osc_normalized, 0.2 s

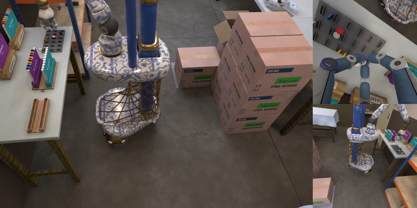R 441 -220 908, -1 0 -100, -2 100 0, 16, tips 0 -16 146, 14 8 146, -14 8 146. Base. Camera -14 1177 1915, -12 -58 -80, -99 13 6

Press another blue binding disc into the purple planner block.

[-0.002, -0.171, -0.070, 0.000, 0.000, 0.000, 0.77, 0.000, 0.000, 0.000, 0.000, 0.000, 0.000, 0.000, 0.000, 0.000, 0.000, 0.000, 0.000]
